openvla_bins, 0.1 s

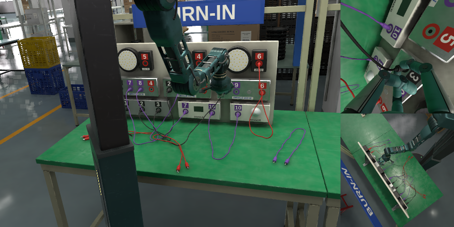R 256 -96 1462, 27 36 90, 16 -93 32, 22, tips 0 30 106, 13 8 149, -12 7 149. Base. Camera 676, -7 -92 -39

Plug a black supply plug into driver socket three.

129 127 130 128 128 128 13 128 128 128 128 128 128 128 128 128 128 128 128
